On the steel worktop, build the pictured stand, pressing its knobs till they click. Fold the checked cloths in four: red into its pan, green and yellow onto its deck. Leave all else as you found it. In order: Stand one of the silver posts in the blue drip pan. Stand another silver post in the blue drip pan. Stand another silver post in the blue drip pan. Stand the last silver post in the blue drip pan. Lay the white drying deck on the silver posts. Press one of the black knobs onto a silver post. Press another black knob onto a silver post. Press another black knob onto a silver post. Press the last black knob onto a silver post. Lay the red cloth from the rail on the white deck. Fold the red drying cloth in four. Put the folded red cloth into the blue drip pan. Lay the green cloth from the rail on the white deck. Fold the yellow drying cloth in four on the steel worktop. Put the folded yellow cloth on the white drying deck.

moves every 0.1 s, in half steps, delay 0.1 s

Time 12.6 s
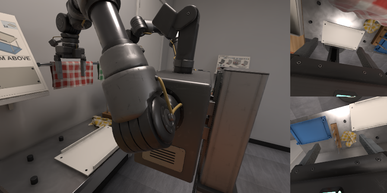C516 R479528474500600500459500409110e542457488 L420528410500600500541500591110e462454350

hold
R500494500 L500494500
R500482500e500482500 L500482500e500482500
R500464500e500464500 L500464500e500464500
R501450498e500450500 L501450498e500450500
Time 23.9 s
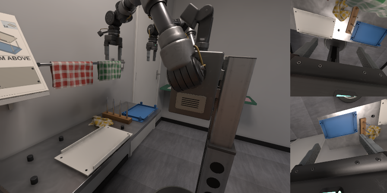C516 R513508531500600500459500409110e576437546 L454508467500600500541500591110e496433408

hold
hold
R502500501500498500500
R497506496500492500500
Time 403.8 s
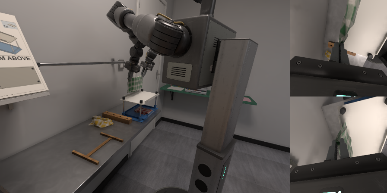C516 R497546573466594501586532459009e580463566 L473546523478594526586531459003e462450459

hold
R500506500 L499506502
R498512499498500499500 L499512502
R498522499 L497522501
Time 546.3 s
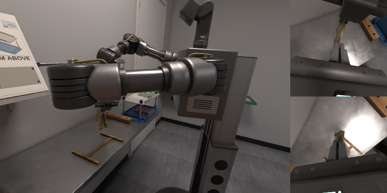C516 R438576449485598515589506546004e476483487 L447575431465574558589506546004e460518330

R528484491496518500500 L517480488497518501500
R525484494495516502500 L516480490496516503500
R520488496497512501500 L513486491497514501500
R514492498497508501500 L510492494497510501500
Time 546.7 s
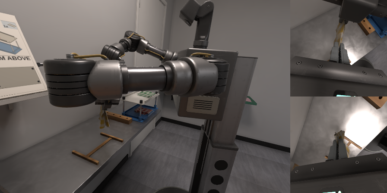C516 R443572448486598514593509535004e477479488 L450571429470574560593508535004e461515326

R508496497500504500500 L504496497
R503498499
hold
hold
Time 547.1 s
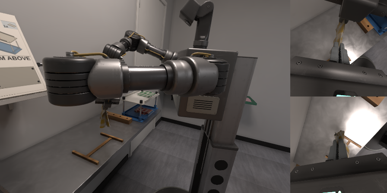C516 R445571448486598514594509533004e477478488 L451570428472575560594509532004e461514325

hold
R500498500 L500498500
R500490500e500490500 L500490500e500488500
R500476500e500474500 L500476500e500474500
R500460500e500460500 L502460501e500458500
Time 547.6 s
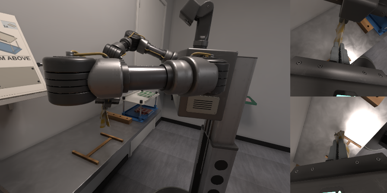C516 R445571448486598514594509533004e477478488 L451570428472575560594509532004e461513325

R502448501e502452501 L503448499e500450500
R502446501e502450501 L502444501e500448500
R500448500e502450501 L500448500e500450500
R500452500e500454500 L500454500e499454502
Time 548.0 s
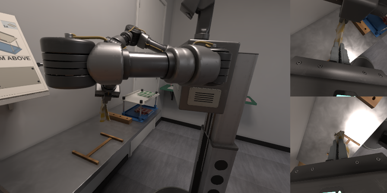C516 R445562448486598514594509533004e478469489 L451560428472575560594509533004e461504325

R500456500e500456500 L500458500e500456500
R500454500e500454500 L500454500e500456500
R500454500e500454500 L502454501e500454500
R500454500e500456500 L502454501e500456500
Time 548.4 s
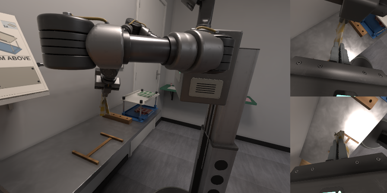C516 R445553448486598514594509533004e478460489 L451551428472575560594509532004e461495325

R500458500e500458500 L502458501e500458500
R500460500e500458500 L500460500e500460500
R500468500e498464499 L500468500e501466498
R500482500e496476498 L500480500e501478498
